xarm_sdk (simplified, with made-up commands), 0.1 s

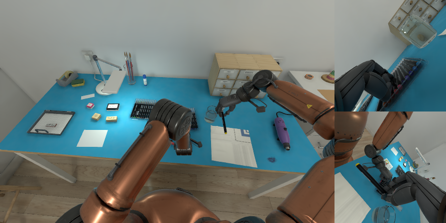R 503 -220 940, 0 -1 -100, 3 100 -1, 6, tips 12 28 105, 19 46 105, 5 47 105, -8 36 46. L 558 -64 768, 60 -1 -80, -80 2 -60, 0, tips 18 -37 68, 14 -41 105, 5 -37 63, -8 -34 55. Camera 57 6 1459, 65 5 -76, 8 -100 0
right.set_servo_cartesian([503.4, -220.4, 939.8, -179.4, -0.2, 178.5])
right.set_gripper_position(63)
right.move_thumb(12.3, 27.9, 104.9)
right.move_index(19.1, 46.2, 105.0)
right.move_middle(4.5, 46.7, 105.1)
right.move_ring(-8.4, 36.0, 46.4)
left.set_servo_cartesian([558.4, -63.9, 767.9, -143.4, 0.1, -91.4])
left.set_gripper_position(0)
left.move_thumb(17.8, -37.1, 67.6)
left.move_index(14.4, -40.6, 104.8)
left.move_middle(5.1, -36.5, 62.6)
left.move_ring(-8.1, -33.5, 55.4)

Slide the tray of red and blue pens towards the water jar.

right.set_servo_cartesian([503.7, -220.4, 939.6, -179.4, -0.2, 178.5])
right.set_gripper_position(0)
right.move_thumb(14.7, 38.7, 101.8)
right.move_index(18.7, 41.4, 103.1)
right.move_middle(5.0, 42.4, 102.7)
right.move_ring(-8.3, 36.0, 46.3)
left.set_servo_cartesian([554.1, -66.2, 765.4, -143.8, 0.1, -91.5])
left.move_thumb(17.8, -37.4, 67.7)
left.move_index(15.2, -35.3, 102.9)
left.move_middle(5.1, -36.4, 62.7)
left.move_ring(-8.1, -33.5, 55.3)
